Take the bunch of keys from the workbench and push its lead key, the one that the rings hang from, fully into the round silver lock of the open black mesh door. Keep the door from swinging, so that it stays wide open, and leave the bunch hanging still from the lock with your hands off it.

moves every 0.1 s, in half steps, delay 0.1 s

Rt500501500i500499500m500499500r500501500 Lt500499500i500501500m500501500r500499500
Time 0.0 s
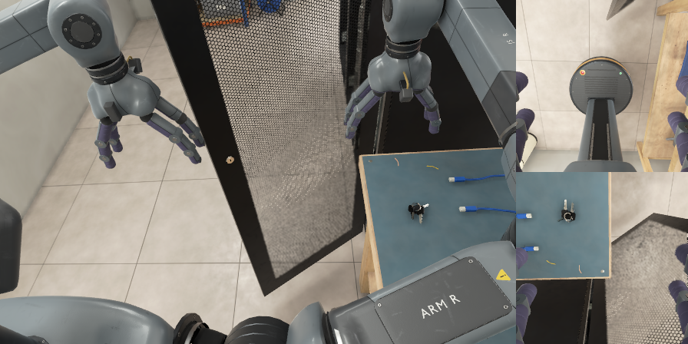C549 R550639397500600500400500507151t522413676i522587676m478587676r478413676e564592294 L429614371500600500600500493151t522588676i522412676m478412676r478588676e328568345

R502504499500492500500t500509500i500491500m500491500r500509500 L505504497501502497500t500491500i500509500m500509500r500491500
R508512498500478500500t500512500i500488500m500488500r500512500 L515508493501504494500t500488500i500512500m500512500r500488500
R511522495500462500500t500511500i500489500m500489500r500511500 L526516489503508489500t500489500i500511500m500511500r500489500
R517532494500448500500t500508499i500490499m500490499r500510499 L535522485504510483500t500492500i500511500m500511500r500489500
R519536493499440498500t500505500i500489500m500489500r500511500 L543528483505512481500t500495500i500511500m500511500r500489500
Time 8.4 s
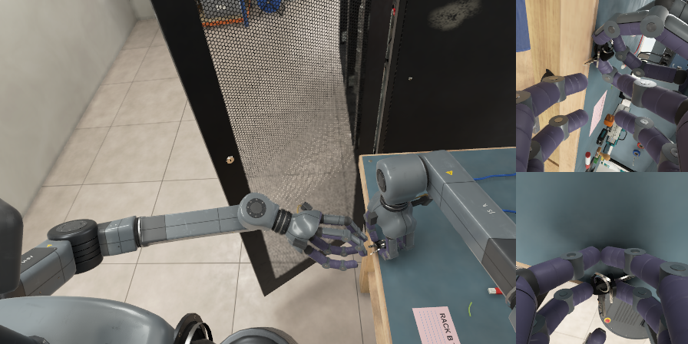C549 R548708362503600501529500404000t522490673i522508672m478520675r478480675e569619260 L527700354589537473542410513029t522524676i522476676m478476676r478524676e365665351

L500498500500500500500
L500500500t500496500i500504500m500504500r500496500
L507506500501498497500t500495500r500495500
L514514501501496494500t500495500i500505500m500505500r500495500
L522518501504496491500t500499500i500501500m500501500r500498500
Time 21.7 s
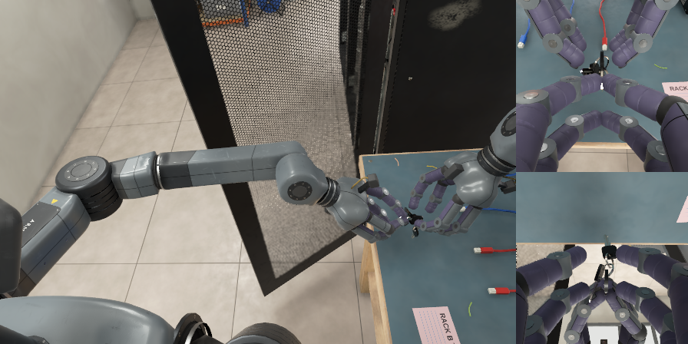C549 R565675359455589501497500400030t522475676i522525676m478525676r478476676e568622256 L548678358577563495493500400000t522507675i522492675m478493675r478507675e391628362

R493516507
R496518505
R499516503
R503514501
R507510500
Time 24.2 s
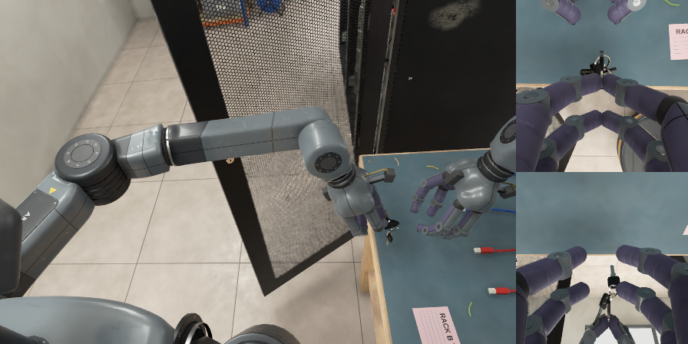C549 R567681360455589501497500400030t522475676i522525676m478525676r478476676e568621257 L535677359535593497493499400000t522507675i522492675m478493675r478507675e405609357

L488496500502500518500
L491496501501500513500
Lt500489495i501517492
L497500499i501517492
Li501517492
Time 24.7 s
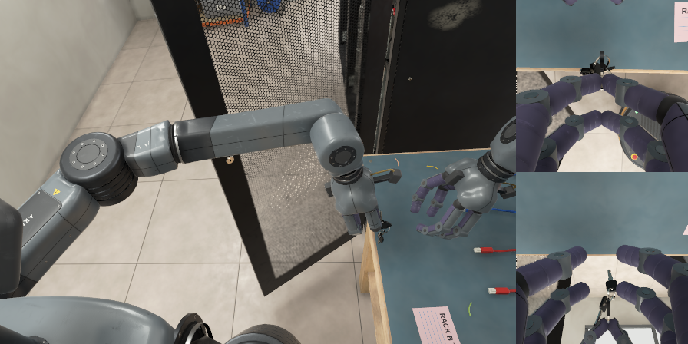C549 R567681360455589501497500400030t522475676i522525676m478525676r478476676e568621257 L533677359526597498493500400000t522507675i522492675m478493675r478507675e410607355

Li501517492
Li501517492
L500498500500498500500i501517492
L500498500496494500500i501517492
L501500497488488500500i501517492
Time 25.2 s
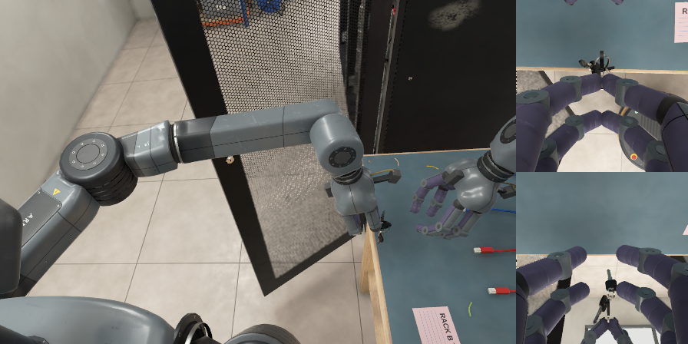C549 R567681360455589501497500400030t522475676i522525676m478525676r478476676e568621257 L533677359526597497495498400000t522507675i522492675m478493675r478507675e410607355

L502500496479482501500i501517492
L504498495474476500500i501517492
L503498493471472499500i501517492
L503498493472472501500i501517492
L503498493472472501500i501517492
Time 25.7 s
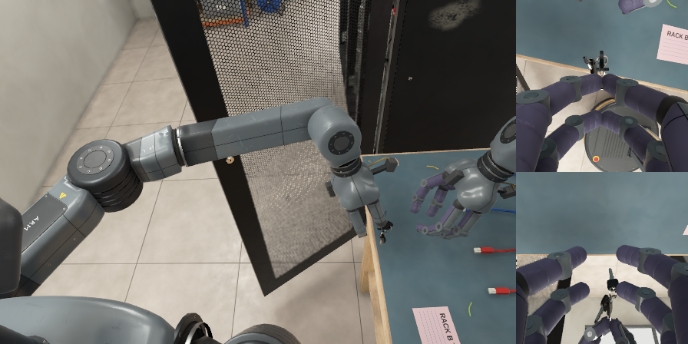C549 R567681360455589501497500400030t522475676i522525676m478525676r478476676e568621257 L534677357528594481517475405000t522507675i522492675m478493675r478507675e410613355

L503498493471472499500i501517492
L501500494471472499500i501517492
L503500493472472501500i501517492
L503500493472472501500i501517492
L503500493472472501500i501517492
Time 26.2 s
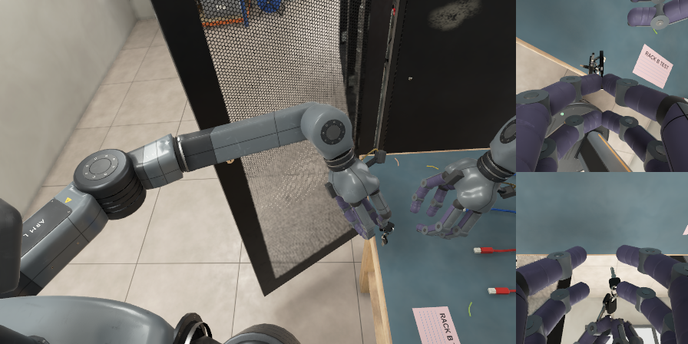C549 R567681360455589501497500400030t522475676i522525676m478525676r478476676e568621257 L535676355535587464541452423000t522507675i522492675m478493675r478507675e408620356

L501498494474474500500i501517492
L501498494478480499500i501517492
L500500496483484499500i502517492
L500500496487488501500i502517492
L501498497493492500500i502517492
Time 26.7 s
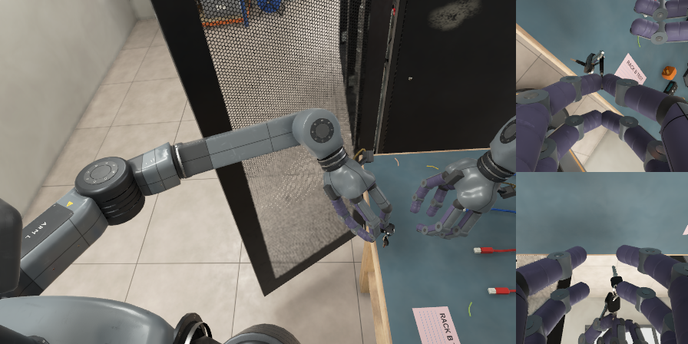C549 R567681360455589501497500400030t522475676i522525676m478525676r478476676e568621257 L536676353542579456554439442000t522507675i522492675m478493675r478507675e405625357

Li502517492
L500500500i502517492
Li502517492
Li502517492
Li502517492
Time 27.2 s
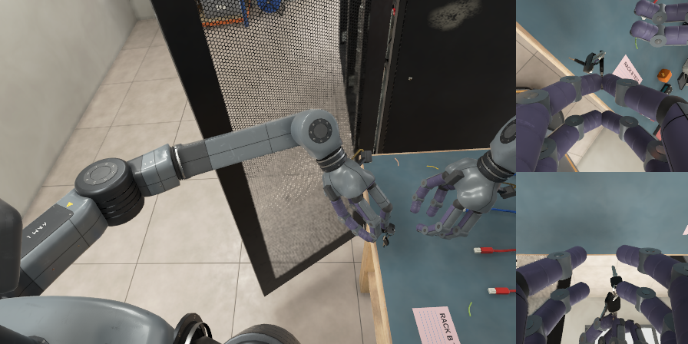C549 R567681360455589501497500400030t522475676i522525676m478525676r478476676e568621257 L536676353543579455555438444000t522507675i522492675m478493675r478507675e405626357

Li502517492
L498500501507508500500i502517492
L499500503518516498500i502517492
L500498504529528498500i502517492
L500498507538536497500i502517492
L500500507546544498500i502517492
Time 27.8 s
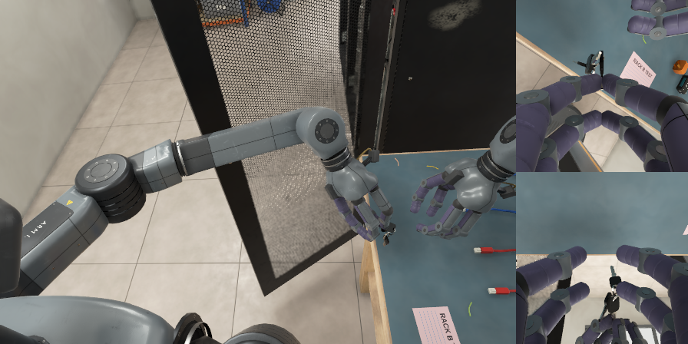C549 R567681360455589501497500400030t522475676i522525676m478525676r478476676e568621257 L536676355536586464541451423000t522507675i522492675m478493675r478507675e408620356

L501500509552550496500i502517492
L500498512555552497500i502517492
L499498510556554496500i502517492
L499498510557556493500i502517492
L500498512556556491500i502517492
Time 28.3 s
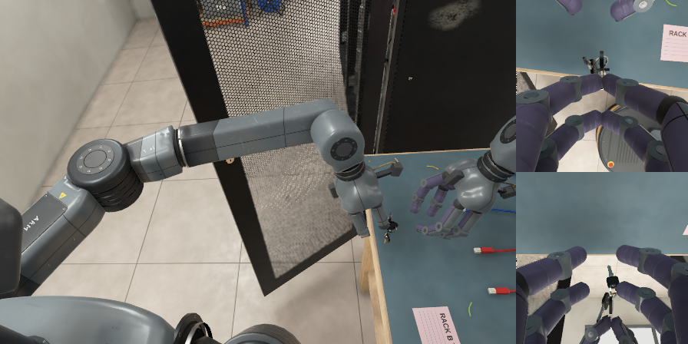C549 R567681360455589501497500400030t522475676i522525676m478525676r478476676e568621257 L536677358530595496493498400000t522507675i522492675m478493675r478507675e410609355

L501498513554556488500i502517492e477458509
L501500513553554484500i502517492
L497504514552548477500i502517492
L497504511546544472500i502517492
L497506511539538469500i502517492
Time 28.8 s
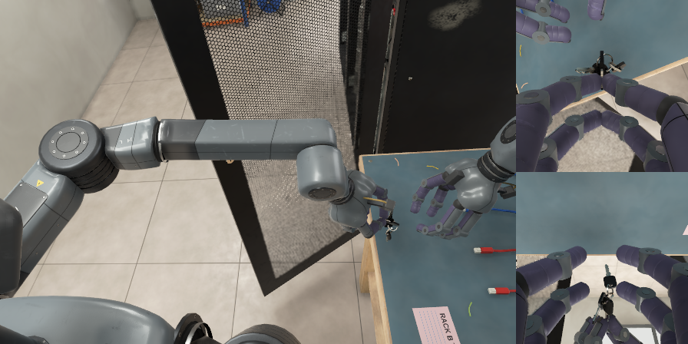C549 R567681360455589501497500400030t522475676i522525676m478525676r478476676e568621257 L537677363548585522455545423000t522507675i522492675m478493675r478507675e403601358

L497508511535530465500i502517492
L498510508527524464500i502517492
L497512507520518464500i502517492
L497512507515514467500i502517492
L499508506511510472500t499489495i502517492
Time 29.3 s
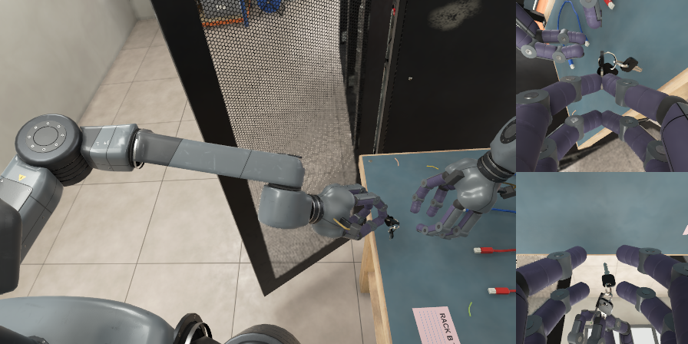C549 R567681360455589502497500400030t522475676i522525676m478525676r478476676e568621257 L538679365580555526462579452000t522507675i522492675m478493675r478507674e388602364

L501504506507504481500i502517492
L501502506504502488500i502517492
Li502517492
L500500500501500497500i502517492
Li502517492
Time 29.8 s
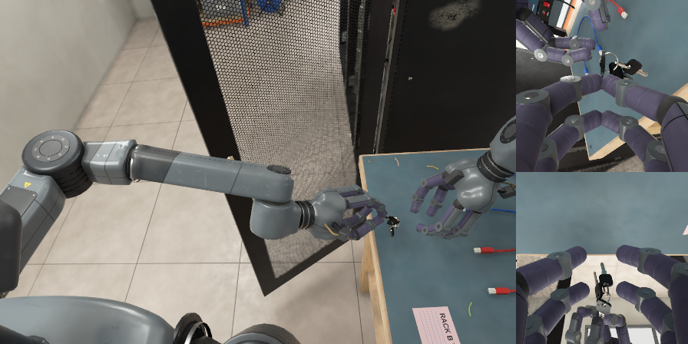C549 R567681360455589501497500400030t522475676i522525676m478525676r478476676e568621257 L538679366586545525469584456000t521507675i522492675m478493675r478507675e383612365

Li502518492
Li502518492
Li502518492
Li502517491
Li502517491
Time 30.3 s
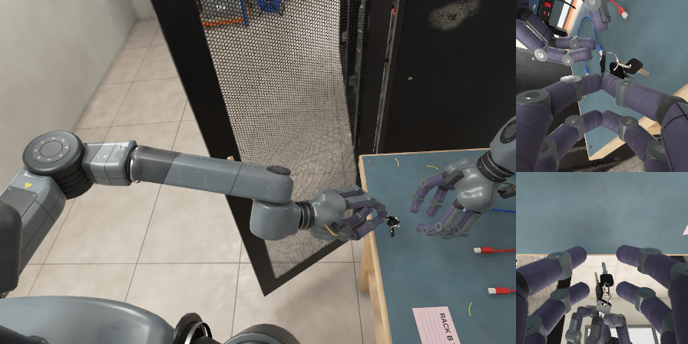C549 R567681360455589501497500400030t522475676i522525676m478525676r478476676e568621257 L538679366586545526469584455000t521507676i522492676m478493675r478507675e383612365

Li502517491
Li502517492
Li501517492
Rt500498500i500502500m500502500r500497500 Li501517492
R500496500t500495500i500505500m500504500r500495500 L502500499494498501500i501517492
R497490499500502500500m500504500r500495500 L501500497485496502500i501517492
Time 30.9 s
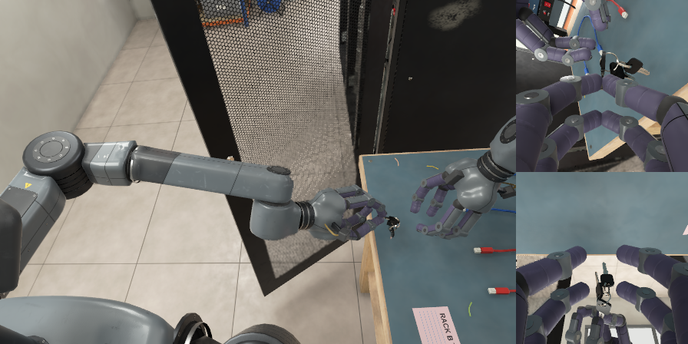C549 R567681360455589501497500400032t522474676i522526676m478526676r478474676e568621257 L538679366586545525469584455000t521507676i522492675m478493675r478507675e383612365

R496484498 L501500494473490502500i501517492
R496482498 L501500494462486503500i501517492
R494482499 L500500493453484503500i501517492
R493482497500502500500 L500502493447482505500i501517492e506496499
R491482496 L501504490442480505500
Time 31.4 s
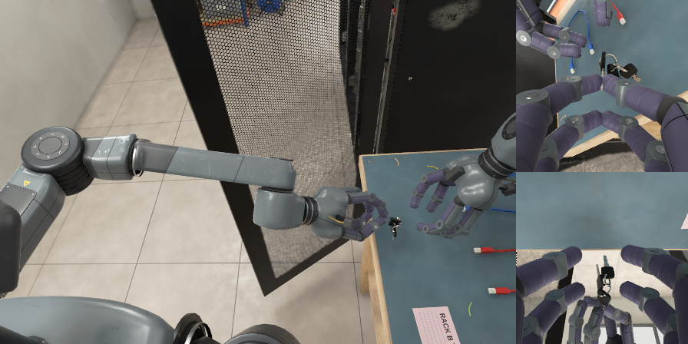C549 R566677360455589502496500400040t522470676i522530676m478529676r478470676e568621256 L538680365581555519474563427000t521507676i522492675m478493675r478507675e385608365

R489482497 L501502490440480502500
R486484499 L499502491443482500500
R483488499500502500500 L499502491448486499500
R483492499 L502502492457488498500
R487494498 L502502492466490498500
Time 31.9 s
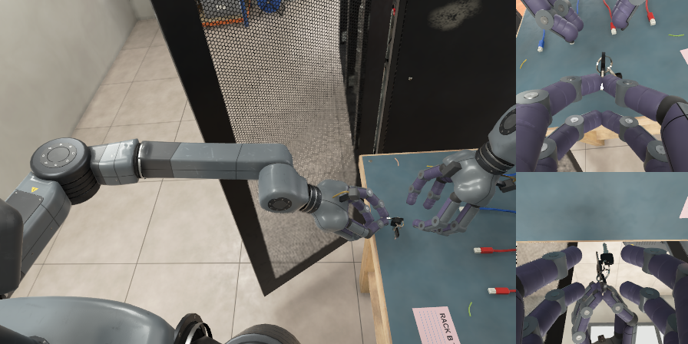C549 R563673359455589503494500400040t522470676i522530676m478529676r478470676e568621254 L539681362578563501488516402000t521507676i522492675m478493675r478507675e383621365

R492494498 L503500493477492498500
R492494498 L502498496485496498500
hold
L499500498497500499500
hold
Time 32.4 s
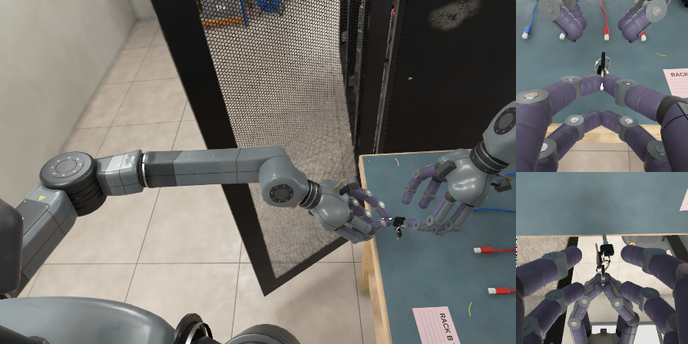C549 R561672359455589503494500400040t522470676i522530676m478529676r478470676e567622254 L539681360579561494493500400000t521507676i522492675m478493675r478507675e382626365

hold
hold
R494508499499502503500t500502500i500496500m500498500r500503500e498510497
R490516499500504504500t500505500i500494500m500495500r500505500 L498498501
R487522498500502504500r500505500
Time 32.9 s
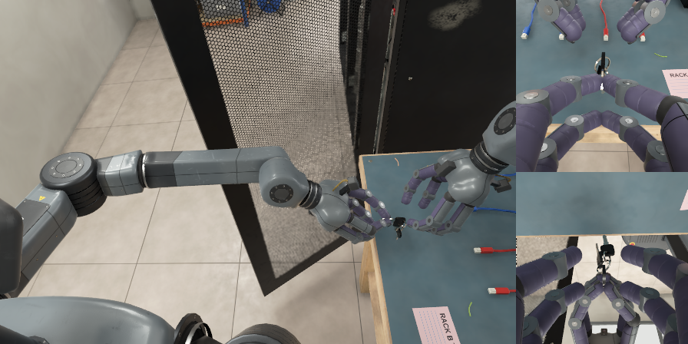C549 R560673359454589503493500400037t522471676i522528676m478528676r478472676e567623253 L539681360579561494493500400000t521507676i522492675m478493675r478507675e382626365

R487526498500502504500t500502499i500496498m500497499r500504499
R490524499500502504500t500508497i500487495m500488496r500513496
R492518498500502504500t500502499i500496499m500497499r500504499
R493512500t500506499i500492498m500492498r500508498
R494508499t500497502i500507502m500505502r500494502
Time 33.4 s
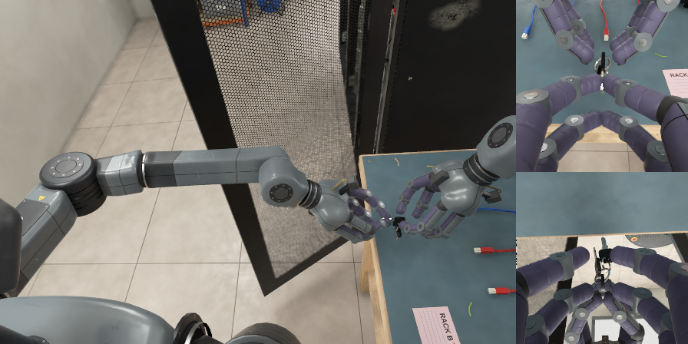C549 R557679359451587504491500400019t522479674i522517674m478519674r478482674e567623252 L539681360579561494493500400000t521507676i522492675m478493675r478507675e382626365

Ri500506502
hold
Rt500503500i500498501m500498501r500503501
Rt500505500r500504500
Ri500495500r500505500
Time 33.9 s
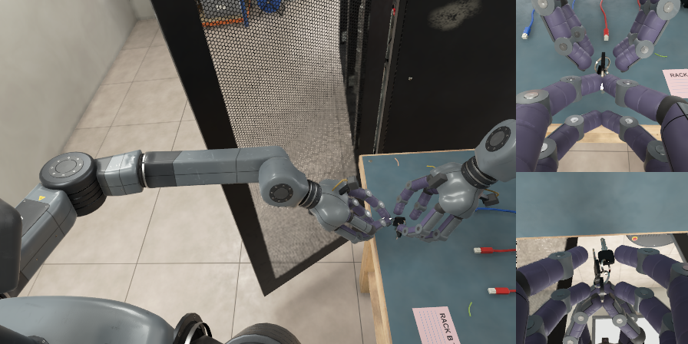C549 R557679359450587504491500400026t522477676i522522676m478523675r478477676e567623252 L539681360579561494493500400000t521507676i522492675m478493675r478507675e382626365

Rt500504500i500495500m500495500r500505500
Rt500504500i500495500m500495500r500505500
Rt500504500i500495500m500495500r500505500
Rt500504500i500495500m500495500r500505500
Rt500504500i500495500m500495500r500505500
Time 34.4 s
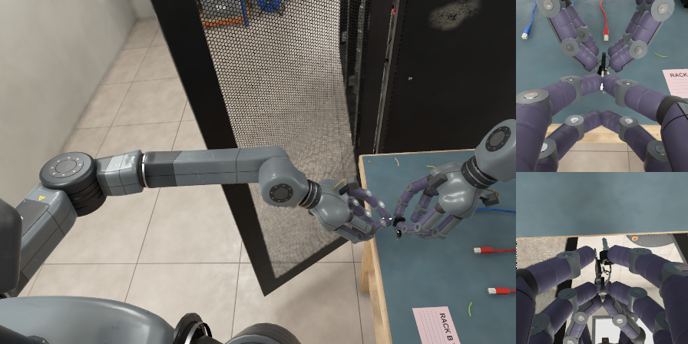C549 R557679359450587504491500400009t522485676i522514676m478515676r478485676e567623252 L539681360579561494492500400000t521507676i522492675m478493675r478507675e382626365

Rt500504500i500495500m500495500r500505500
Rt500504500i500495500m500495500r500500499 Lt501489495i499517492
Rt500504500i500495500m500495500r500499500 Li499518492
Rt500504500m500500499 Li499518492
Rt500502499i500495498m500495498r500507498 Li499518491
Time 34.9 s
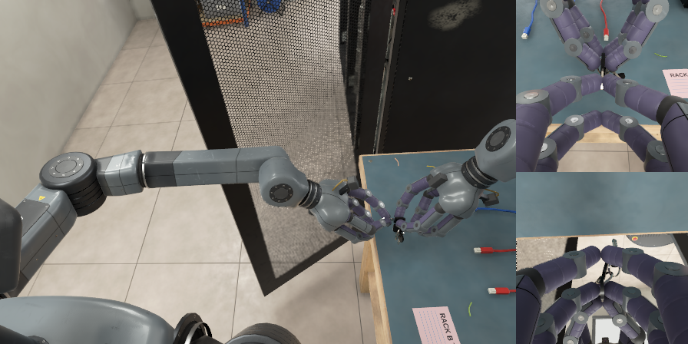C549 R557679359450587504491500400000t522491676i522508676m478509676r478487676e567623252 L539681360579561494493500400000t522507676i522492676m478493675r478507675e382626365

Rt500504497i500492496m500492496r500511496
Rt500501498i500496497m500495498r500506498
Ri500497498
hold
hold
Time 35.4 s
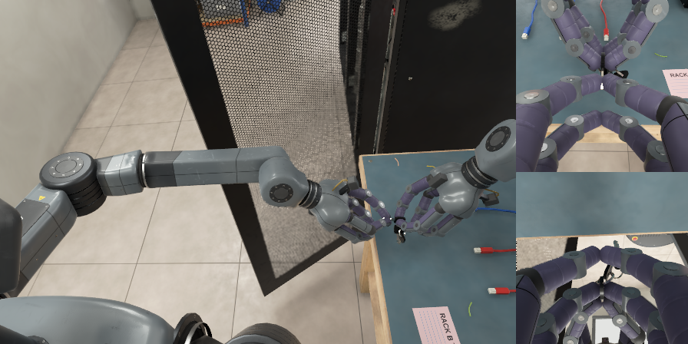C549 R557679359450587504491500400000t522491675i522507675m478509676r478489676e567623252 L539681360579561494493500400000t522507676i522492676m478493675r478507675e382626365

Lt500492496i499513494m500512495r500488495
Lt500497499i500505498m500504498r500496498
Lt500501500i500499500m500499500r500501500
Lt500502500i500498500m500498500r500502500
Lt500503500i500497500m500497500r500503500
Lt500504500i500496500m500496500r500504500
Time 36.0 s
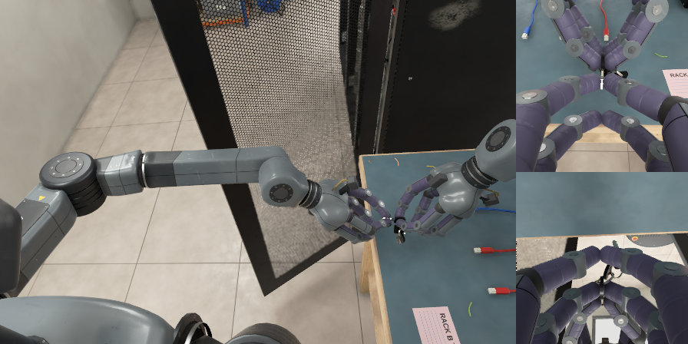C549 R557679359450587504491500400000t522491675i522507675m478509676r478489676e567623252 L539681360579561494493500400002t522510676i522489676m478491675r478510675e382626365

Lt500512500i500488500m500488501r500512501
Lt500519500i500481500m500480501r500520501
Lt500525500i500475500m500474501r500526501
Lm500480500
hold
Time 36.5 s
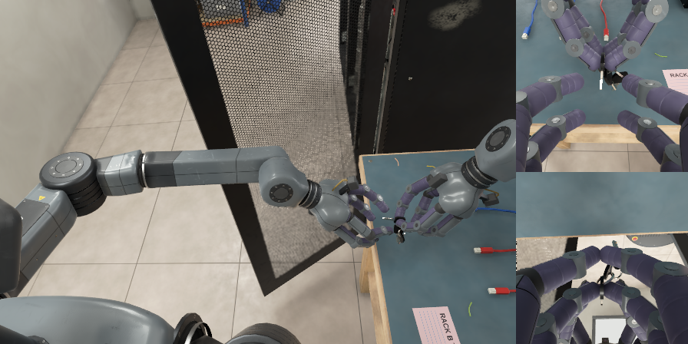C549 R557679359451587504491500400000t522491675i522507675m478509676r478489676e567623252 L539681360579561494493500400053t522537676i522465676m478465676r478535676e382626365

hold
hold
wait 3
L496498500
L479484501
L457466503
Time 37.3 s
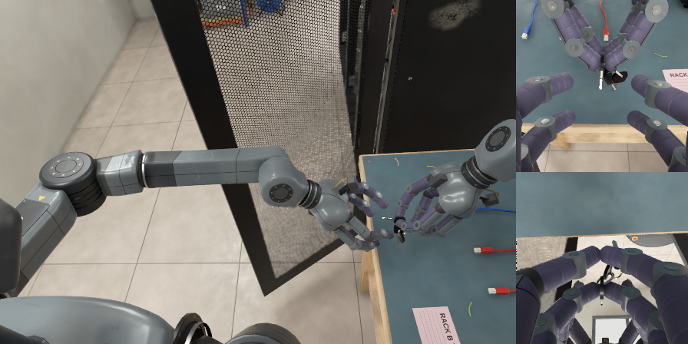C549 R557679359450587504491500400000t522491675i522507675m478509676r478489676e567623252 L538681360579561494493500400059t522539676i522461676m478461676r478539676e380625365

L432448504
R496498500500502500500 L415436508500498500500
R485496502500504500500 L403432510500492500500
R474496507499508498500 L398434514501488497500
R460496511499512498500 L395436516500484496500
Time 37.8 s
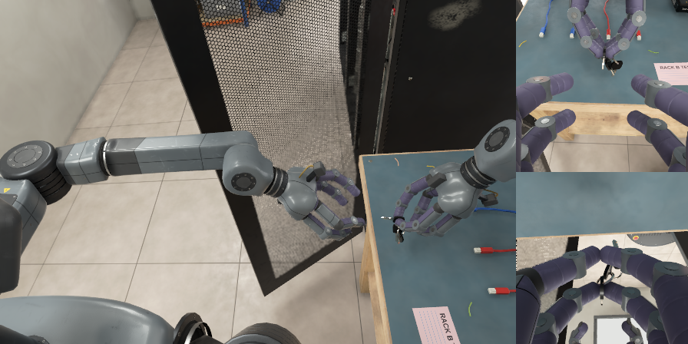C549 R555679359451587505489500401000t522491675i522507675m478509676r478489676e567623252 L518665363580561498497501400060t522539676i522461676m478461676r478539676e356613367

R445494513499514498500 L394438518500480496500e390446478
R429492518498520497500e498508492 L392438520501480494500e388444468
R418492523498524497500e499506498 L392438520501480494500
R410490525498526497500e500504500 L394438518500478496500
R405490526497526495500 L395438520500478496500
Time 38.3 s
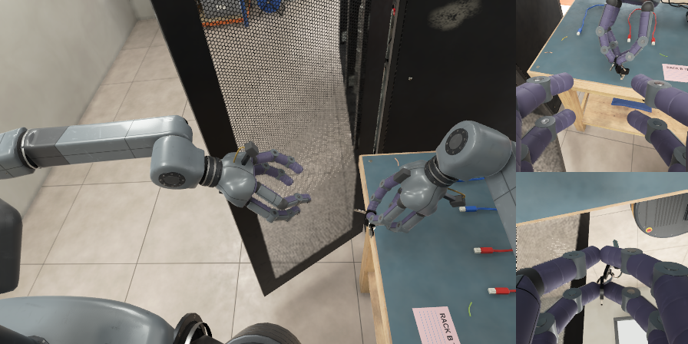C549 R540678364454588511473498404000t522491675i522507675m478509676r478489676e566624250 L491650368582556513514502401060t522539676i522460676m478461676r478539676e332602360

R404490527498526497500 L393440521501478494500
R403492525498526497500 L393440521501478494500
R405490526498528497500 L393438521500480496500
R405490526498528497500 L395438520500480496500
R404490527498528497500 L396440522501478494500e420504408
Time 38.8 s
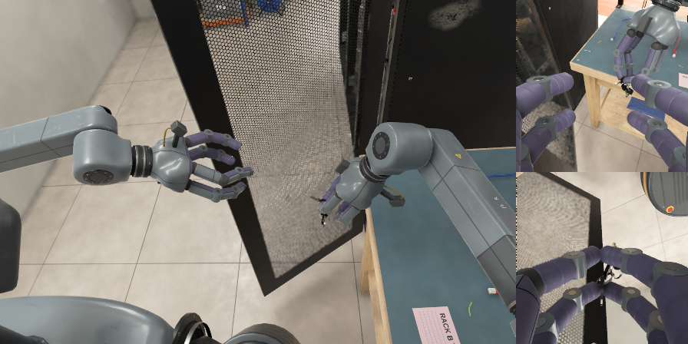C549 R511676372463591520448498415000t522491675i522507675m478509676r478489676e569619259 L460631375580551531536501407060t522539676i522460676m478461676r478539676e299599337

R404490527498526497500 L396442526501478494500e431508407
R404492527498526497500 L403448545500480496500e447518422
R404492527498528497500 L417458568501484497500e466516446
R405490528498530497500 L447476585
R408492531498528497500e479444607 L473492590
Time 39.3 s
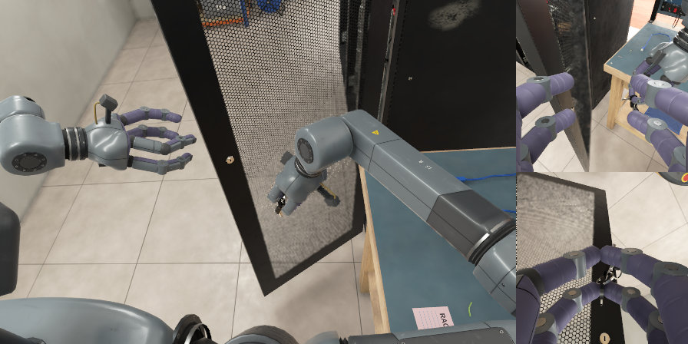C549 R485673380473593526427499431000t522491675i522507675m478509676r478489676e569610283 L434617388576547546552500414060t522539676i522460676m478461676r478539676e287602320

R422494534498524497500e475446600 L488500576
R438494536499518498500 L492500552
R453496531500514500500 L496498524
R470496531500510500500
R481498526500506500500
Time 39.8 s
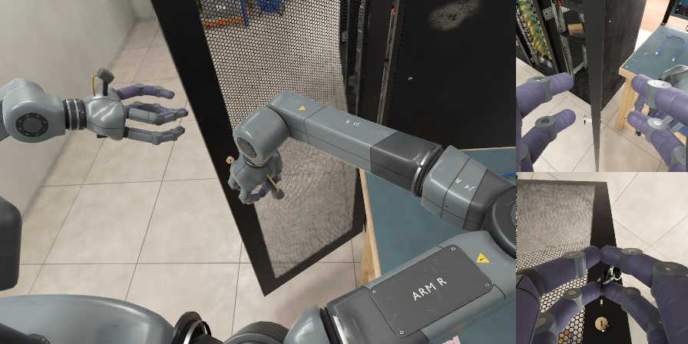C549 R467672389481594529416500446000t522491675i522507675m478509676r478489676e561599305 L432617402576547545551500414060t522539676i522460676m478461676r478539676e289603324

R488500519500504500500
R495500510
hold
hold
hold
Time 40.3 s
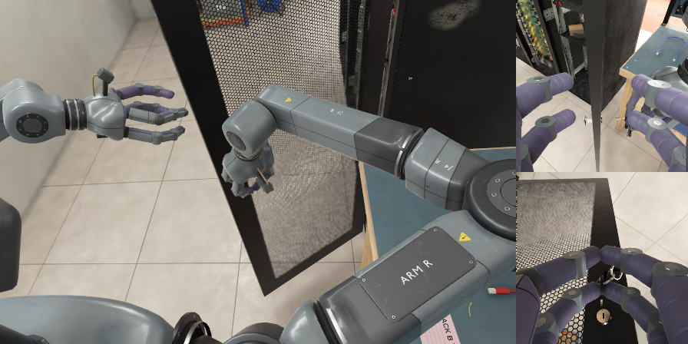C549 R465672393482594529415500448000t522491675i522507675m478509676r478489676e560598309 L432617402576547546552500414060t522539676i522460676m478461676r478539676e289603324

hold
hold
hold
hold
L509500504
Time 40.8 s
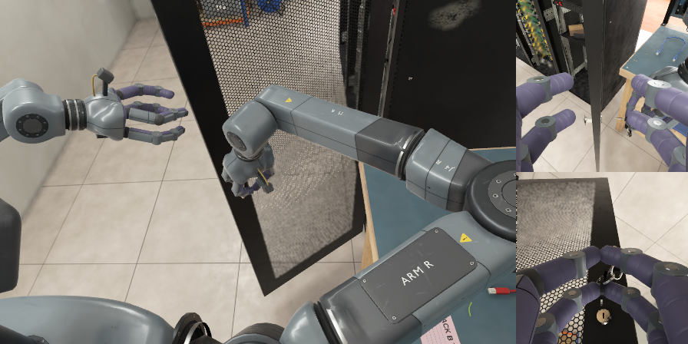C549 R465672393482594529415500448000t522491675i522507675m478509676r478489676e560598308 L432617402576547546552500414060t522539676i522460676m478461676r478539676e289603324

R500500500 L518500510
R499500503 L526502515
R499500506500498500500 L532502518
R499500506 L536502520
R498500504500498500500 L537502522
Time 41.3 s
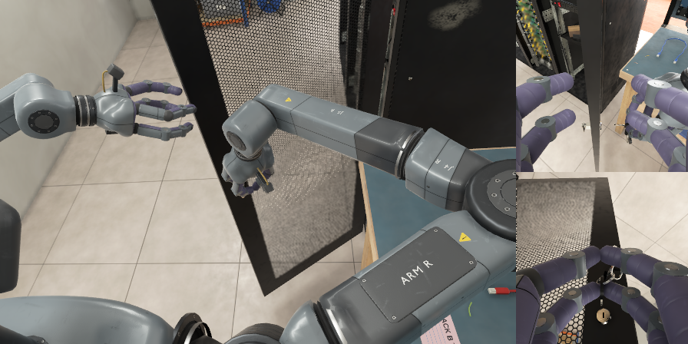C549 R465672393482594529415500447000t522491675i522507675m478509676r478489676e559598309 L438617405576547545551500414060t522539676i522460676m478461676r478539676e294601331

R497500502 L532502518
R498500504500498500500 L525500513
R496498505 L517500508
R495498503500498500500 L511500507t500496500i500504500m500504500r500495500
R497500502 Lt500495500i500505500m500505500
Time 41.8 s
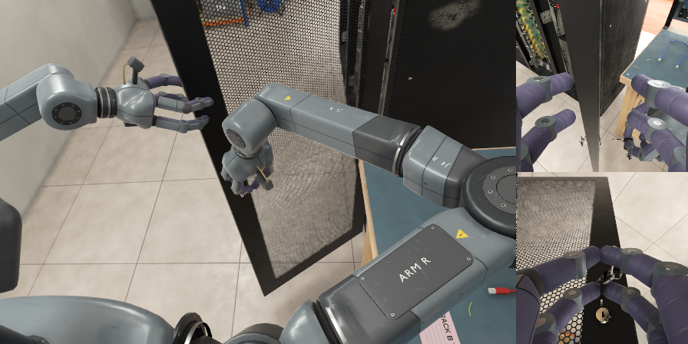C549 R464672395481594529416500446000t522491675i522507675m478509676r478489676e559598311 L445618410576547545551500414059t522539676i522461676m478461676r478539676e300600337

R498500504500498500500 Lt500495500i500505500m500505500r500495500
R498498504 Lt500495500i500505500m500505500r500494500
R498498504 Lt500495500i500505500m500505500r500494500
R498500504500498500500 Lt500495500i500505500m500505500r500494500
R498500504 Lt500495500i500505500m500505500r500494500
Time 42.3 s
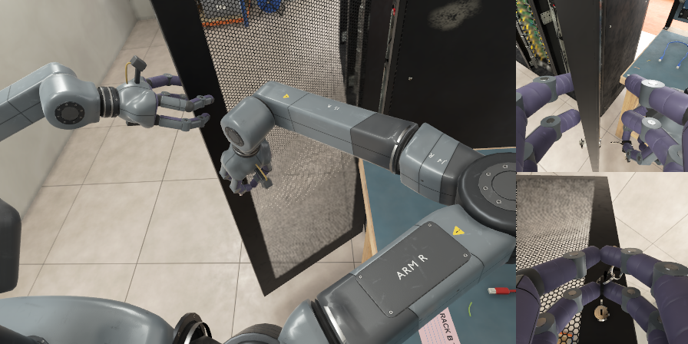C549 R463672395481594528416500445000t522491675i522507675m478509676r478489676e558597311 L446618410576547546552500414045t522532676i522467676m478467676r478531676e300600337

R498500504 Lt500495500i500505500m500505500r500494500
R498500504 Lt500495500i500505500m500505500r500494500
R496498505 Lt500495500i500505500m500505500r500494500
R496498505 Lt500495500i500505500m500505500r500494500
R498500504 Lt500495500i500505500m500505500r500494500
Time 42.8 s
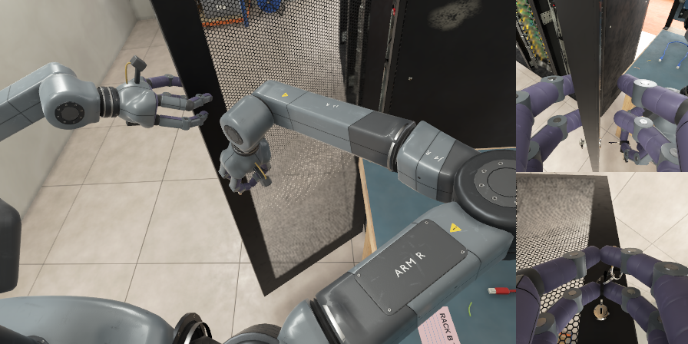C549 R462672397481594528417500444000t522491675i522507675m478509676r478489676e557597313 L446617410576547546552500414029t522523676i522475676m478475676r478522676e300600337

R498500504 Lt500495500i500505500m500505500r500494500
R498500504 Lt500495500i500505500m500505500r500494500
R498500504 Lt500495500i500505500m500505500r500494500
Lt500495500i500505500m500501500r500494500
R497498502 Lt500495500i500505500m500499500r500494500
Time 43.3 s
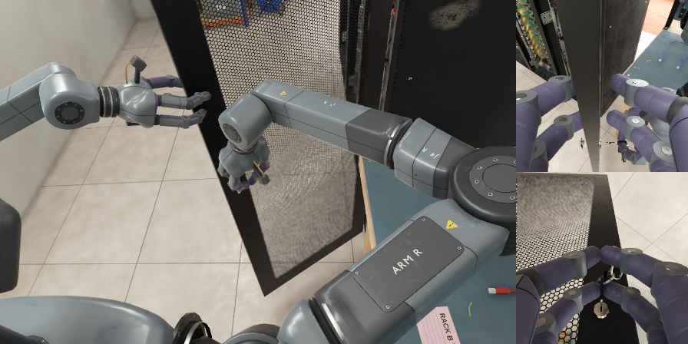C549 R462672398481594528417500444000t522491675i522507675m478509676r478489676e557597314 L446617410576547546552500414013t522515676i522483676m478481676r478513676e300600337

R497498502 Lt500495500i500505500r500494500
R498500504 Lt500495500i500505500r500495500
Lt500495500i500500499
Lt500498499i500506498m500506498r500495498
Lt500491495i500518492m500518493r500484491
